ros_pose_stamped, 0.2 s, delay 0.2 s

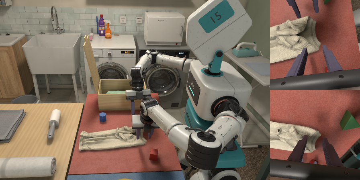R 397 -17 62, -8 37 -93, -98 -22 0, 46. L 379 110 62, 3 -37 -93, -100 -9 0, 46. Base. Camera 446 893 773, -2 -87 -50, -100 0 3
right_pose: {position: {x: 0.3974, y: -0.0168, z: 0.0617}, orientation: {x: -0.767, y: 0.612, z: 0.148, w: 0.120}}
right_gripper: {position: 0.0462}
left_pose: {position: {x: 0.3786, y: 0.1102, z: 0.0621}, orientation: {x: 0.724, y: -0.664, z: 0.139, w: 0.127}}
left_gripper: {position: 0.0463}
base: {forward: 0.0000, left: 0.0000, turn_left: 0.000}

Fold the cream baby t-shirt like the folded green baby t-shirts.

right_pose: {position: {x: 0.3980, y: -0.0169, z: 0.0616}, orientation: {x: -0.772, y: 0.606, z: 0.149, w: 0.119}}
left_pose: {position: {x: 0.3795, y: 0.1091, z: 0.0600}, orientation: {x: 0.723, y: -0.665, z: 0.139, w: 0.127}}
